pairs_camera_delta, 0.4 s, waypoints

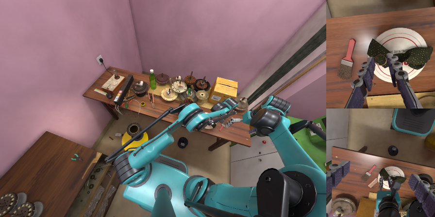R 452 126 655, 0 54 84, -95 -27 17, 116. L 445 106 931, 0 54 84, -98 -17 11, 27. Camera 919, 0 -54 -84

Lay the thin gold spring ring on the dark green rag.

R: position x=+0 y=+0 z=+0 | L: position x=+4 y=+12 z=+21 grip=-3
